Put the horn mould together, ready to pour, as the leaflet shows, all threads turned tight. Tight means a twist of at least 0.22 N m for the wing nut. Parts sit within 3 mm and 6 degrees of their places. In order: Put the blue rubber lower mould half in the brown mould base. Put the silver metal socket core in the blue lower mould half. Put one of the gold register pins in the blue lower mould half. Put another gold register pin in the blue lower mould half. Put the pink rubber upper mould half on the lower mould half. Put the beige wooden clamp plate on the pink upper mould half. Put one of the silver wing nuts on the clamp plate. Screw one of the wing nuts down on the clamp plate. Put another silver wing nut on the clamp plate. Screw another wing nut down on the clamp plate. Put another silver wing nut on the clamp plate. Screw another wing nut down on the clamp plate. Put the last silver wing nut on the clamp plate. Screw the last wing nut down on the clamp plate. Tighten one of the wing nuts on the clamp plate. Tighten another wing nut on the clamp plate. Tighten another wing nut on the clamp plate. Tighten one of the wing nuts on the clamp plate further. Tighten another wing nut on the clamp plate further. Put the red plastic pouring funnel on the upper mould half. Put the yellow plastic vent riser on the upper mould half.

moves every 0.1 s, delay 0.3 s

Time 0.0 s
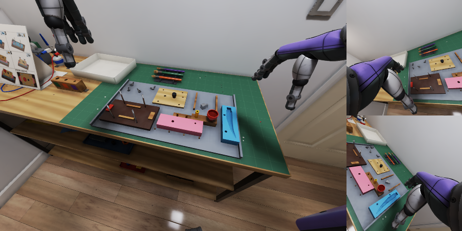C549 R561548314500600500481500598096t515488623i521606624m504606625r487607622e623534254 L452525317500600500519500402096t515512623i521394624m504394625r487393622e394502257 E489549

hold
E509497
E533489
E566478
E598467
E623459
E636455
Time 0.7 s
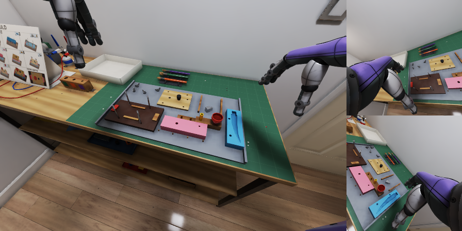C547 R568548308500600500488500599096t515488623i521606624m504606625r487607622e625534244 L458525320500600500512500401096t515512623i521394624m504394625r487393622e396502265 E493547

E634455
E616461
E588470
E552482
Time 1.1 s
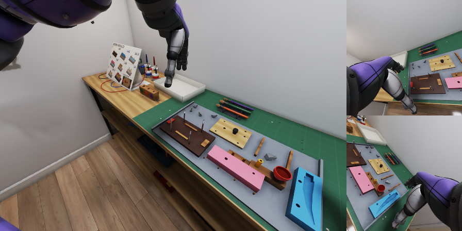C537 R598552262500600500539500592096t515488623i521606624m504606625r487607622e615538178 L509529327500600500461500408096t515512623i521394624m504394625r487393622e428506310 E523537

hold
hold
hold
hold
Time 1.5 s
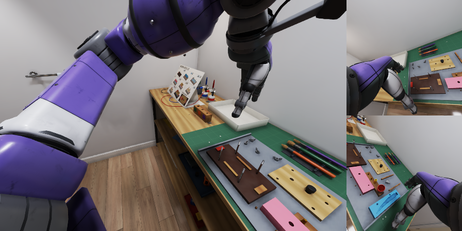C530 R603555225500600500569500573096t515488623i521606624m504606625r487607622e591540140 L542532317500600500431500427096t515512623i521394624m504394625r487393622e460509329 E543531

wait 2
E497501
E481506
E453515
E420525
E389534
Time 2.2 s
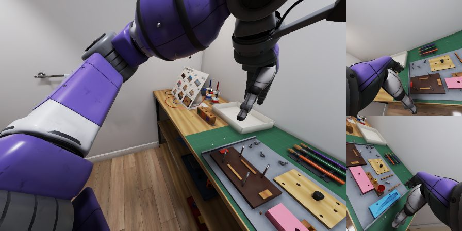C530 R603555222500600500571500571096t515488623i521606624m504606625r487607622e588541138 L545532315500600500429500429096t515512623i521394624m504394625r487393622e463509330 E545530

E368540
E361542
E366541
E386535
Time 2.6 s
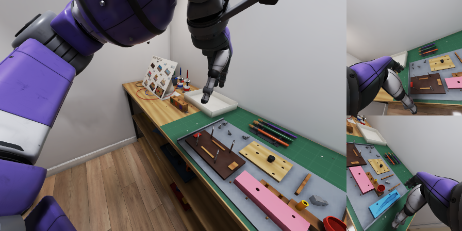C535 R600553252500600500548500588096t515488623i521606624m504606625r487607622e610539167 L518530325500600500452500412096t515512623i521394624m504394625r487393622e436507316 E529535

E417525
E453514
hold
hold
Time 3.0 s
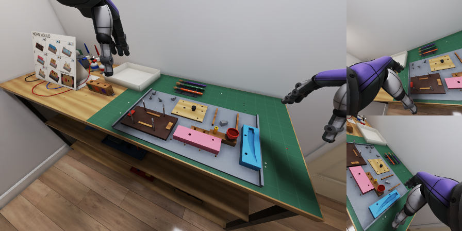C545 R571549305500600500492500600096t515488623i521606624m504606625r487607622e625535239 L462526321500600500508500400096t515512623i521394624m504394625r487393622e398503269 E495545

hold
hold
hold
hold
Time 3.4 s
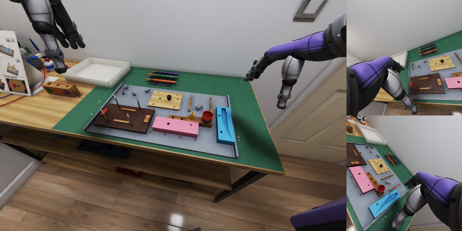C548 R558548316500600500476500597096t515488623i521606624m504606625r487607622e622534259 L448525314500600500524500403096t515512623i521394624m504394625r487393622e393502252 E486548

hold
B501502498
B502506495
B503510493
B505514490
B506518487
B507521485
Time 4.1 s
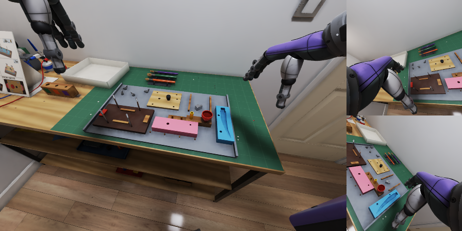C548 R557548316500600500476500597096t515488623i521606624m504606625r487607622e621534259 L447525314500600500524500403096t515512623i521394624m504394625r487393622e392502252 E486548

B508524483
B509527480
B510529478
B511532476
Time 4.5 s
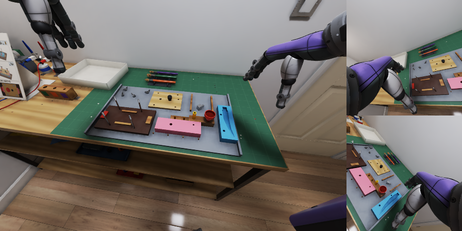C548 R557548316500600500476500597096t515488623i521606624m504606625r487607622e621534259 L448525314500600500524500403096t515512623i521394624m504394625r487393622e392502253 E486548

B512533476
B512535474
B512536473
B513537472
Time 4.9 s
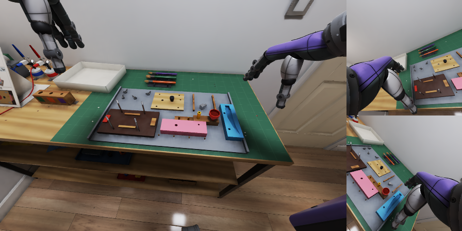C548 R557548316500600500476500597096t515488623i521606624m504606625r487607622e622534260 L448525314500600500524500403096t515512623i521394624m504394625r487393622e393502252 E486548

B514539472
B514539472
B513538472
B513537472
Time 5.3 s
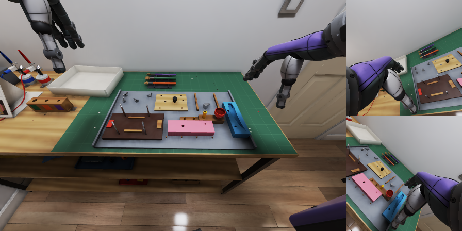C548 R557548316500600500476500597096t515488623i521606624m504606625r487607622e622534260 L447525314500600500524500403096t515512623i521394624m504394625r487393622e393502252 E486548

B512535473
B512535474
B512533476
B511531477
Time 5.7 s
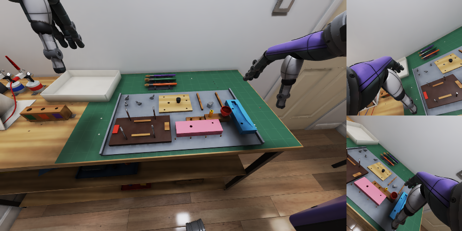C548 R557548316500600500476500597096t515488623i521606624m504606625r487607622e622534260 L448525314500600500524500403096t515512623i521394624m504394625r487393622e393502252 E486548

B510529479
B509526481
B508523483
B507520485
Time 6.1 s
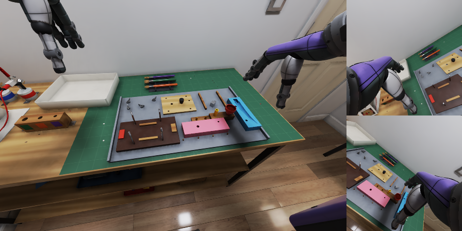C548 R557548316500600500476500597096t515488623i521606624m504606625r487607622e621534259 L448525314500600500524500403096t515512623i521394624m504394625r487393622e392502253 E486548

B505517487
B504513490
B503509493
B502506496
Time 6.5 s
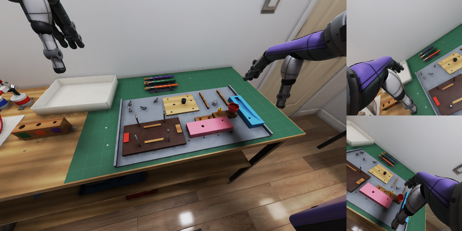C548 R557548316500600500476500597096t515488623i521606624m504606625r487607622e622534259 L448525314500600500524500403096t515512623i521394624m504394625r487393622e392502253 E486548

hold
hold
hold
hold
